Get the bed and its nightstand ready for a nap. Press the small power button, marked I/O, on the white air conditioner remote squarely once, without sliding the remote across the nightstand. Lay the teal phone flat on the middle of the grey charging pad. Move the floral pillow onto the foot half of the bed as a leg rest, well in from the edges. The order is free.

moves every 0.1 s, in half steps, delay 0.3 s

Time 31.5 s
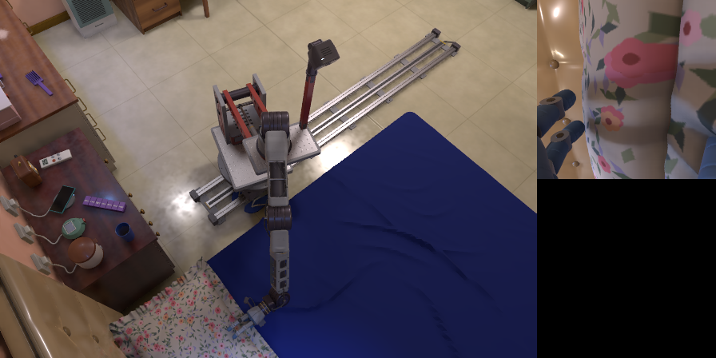C562 R464948305422510439508599507101t518441647i518559646m482558646r482446646e511874410

Rt500503500i500494500m500494500r500505500
Rt500504500i500494500m500494500r500505500
Rt500504500i500494500m500494500r500505500
Rt500504500i500494500m500494500r500505500
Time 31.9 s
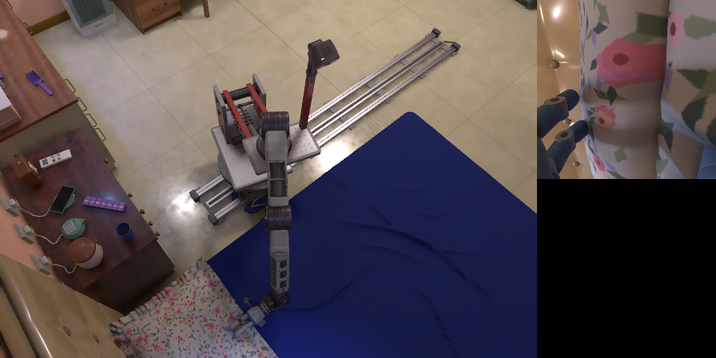C562 R464948305422510439508599507093t518445647i518554646m482554646r482452646e511874410

Rt500504500i500494501m500494501r500505500
Rt500504500i500494501m500494501r500505500
Rt500504500i500494500m500494500r500505500
Rt500504500i500495500m500495500r500505500
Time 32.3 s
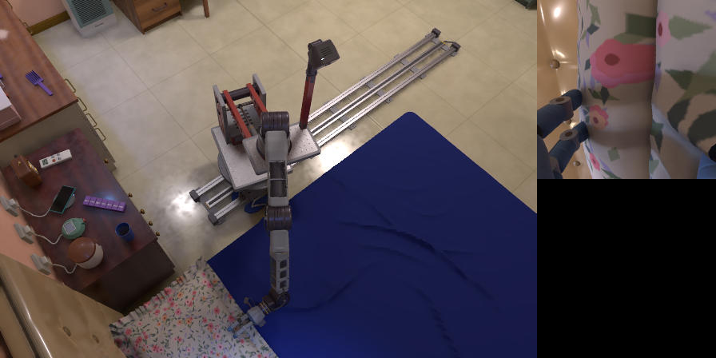C562 R464948305422510439508599506084t518450647i518550646m482549646r482457646e511874410

Rt500503500i500495500
Rt500504500i500495500m500495500
Rt500504500
Rt500505500
Rt500505500r500501500
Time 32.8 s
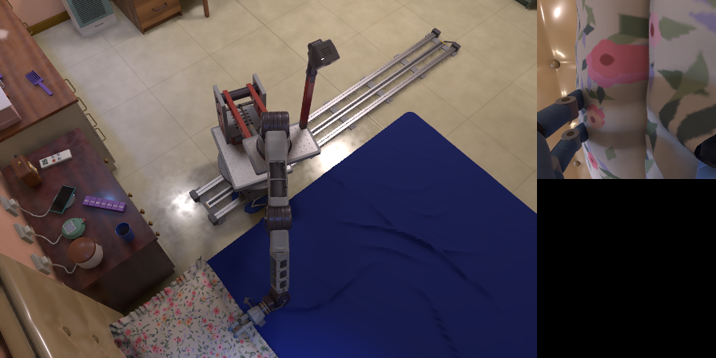C562 R464948305422510439508600506076t518455647i518547646m482547647r482458647e511874410

Rt500505500
Rt500505500i500495500r500501500
Ri500499500
Rt500505500
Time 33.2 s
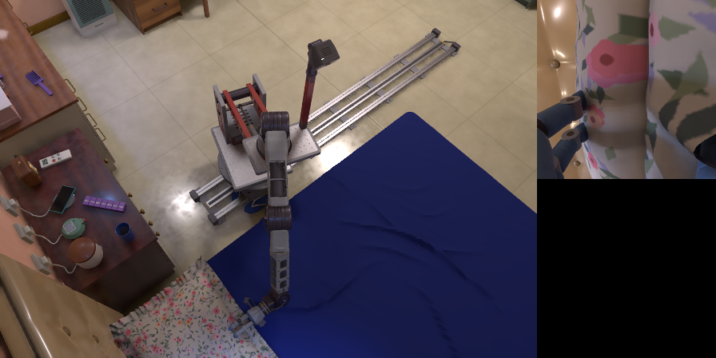C562 R464948305422510439508600506070t518461647i518547646m482547647r482458647e511874410

Rt500500499i500499500
Rt500507499i500490500m500490500r500509499
Rt500520496i500470496m500471496r500528494
Rt500531491i500454488m500454488r500544486
Rt500535488i500449484m500449484r500548482
Rt500534488i500450484m500449483r500548482
Rt500533488i500451483r500548481
R498500500t500533489i500451483m500450483
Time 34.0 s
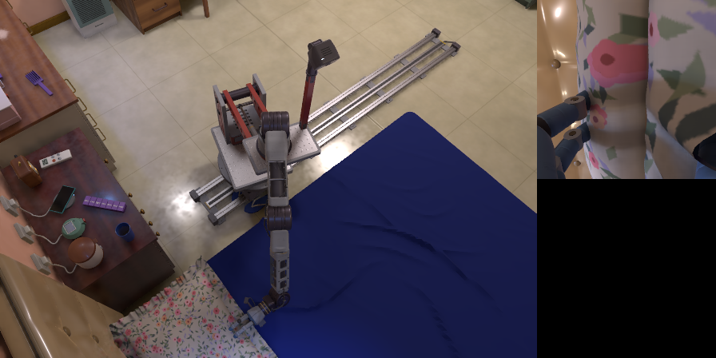C562 R464948305421509439507600506063t518465646i518544647m482544647r482462646e511874410

Rm500450482
Rt500532488i500451482
R498498498m500450482r500547480
hold
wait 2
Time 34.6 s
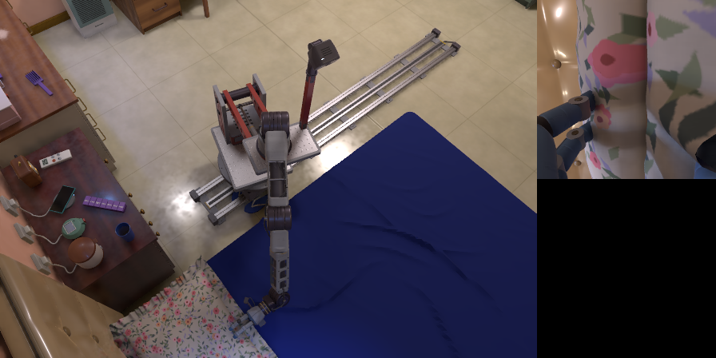C562 R464948305422509439507600506056t518469646i518541647m482543647r482464646e511875410

R498482498504500494500
R498464498508500488500
R498450498510500486500m500450481
R500454500510500486500t500531488i500452481m500450481r500545480
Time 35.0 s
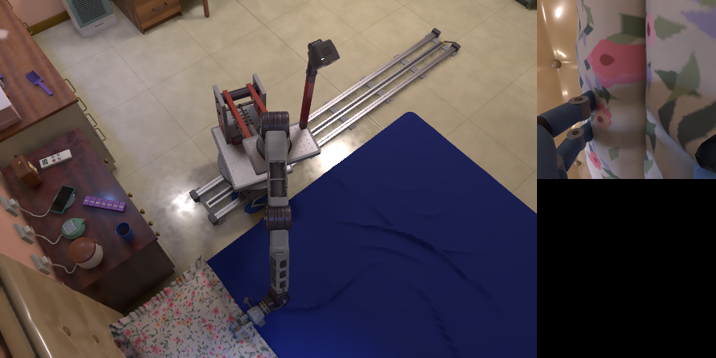C562 R463948305422510439507600506055t518469645i518540647m482542647r482464646e511874410

R502450502510500486500r500545480
R504446502510500486500t500531488m500450481
R506430502510500486500t500531488i500453481r500544480
R506414504512500484500t500531487i500453480m500450480r500543479
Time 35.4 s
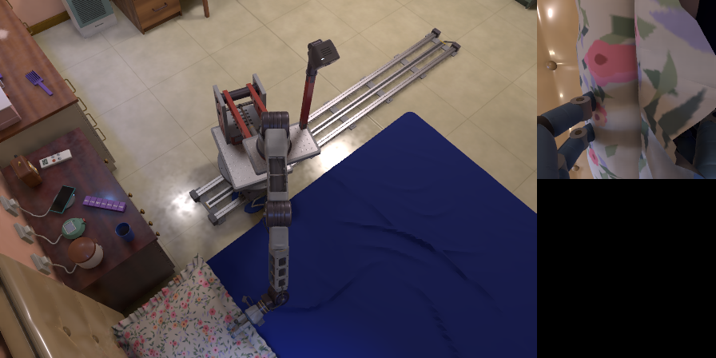C562 R462938305423520440516598512051t518471645i518538647m482541647r482468646e510859408

R510400508512500482500
R516396514514500482500t500530487i500454480m500450479r500541479
R525398521512502484500t500531487
R535398527510502486500i500456481r500540480
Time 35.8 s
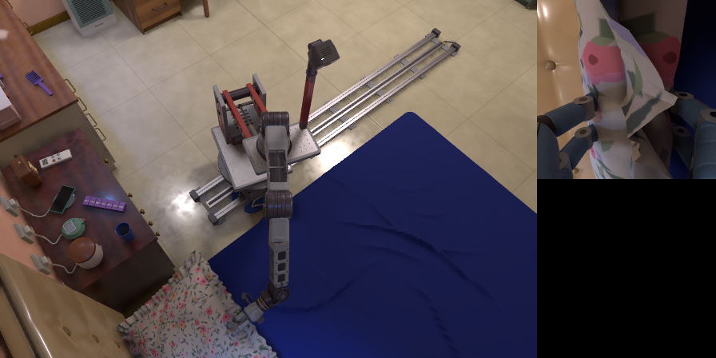C562 R464923305426533442526594521044t518474645i518535647m482538647r482474646e510839409

R543406533508500490500t501530487i500458481m500452480r500539479
R549408537506500492500t501530486i500458481m500452479r500538479
R553418541504502494500r500538479
R557418546502502496500t500530486i500459481m500452479
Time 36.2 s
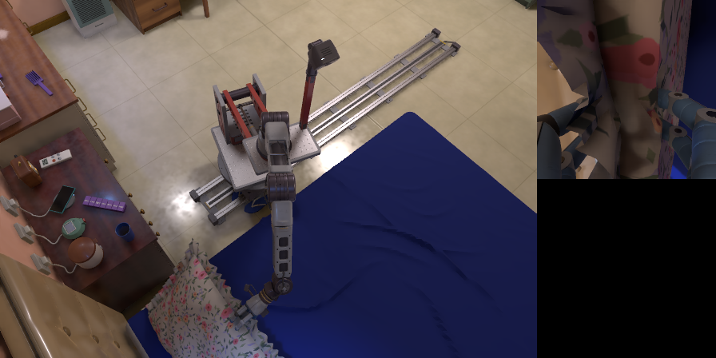C562 R470903310431547445536588529036t518477645i518529645m482535646r482478645e511815416

R559422546502502496500
R559422546502502496500t500529486i500460481r500538478
R555426543502500496500t500529486
R551430541502500498500t501530485m500453478
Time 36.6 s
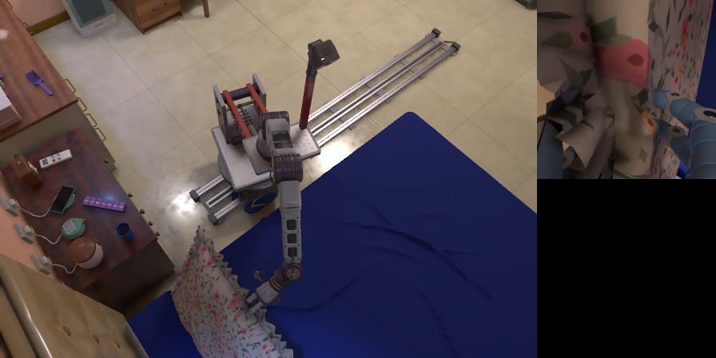C562 R483884321434554448542584534030t518480645i518526645m482532646r482480646e517793429

R541444533502502498500
R531460523i500460480
R514478512r500538477
R506492504498500504500
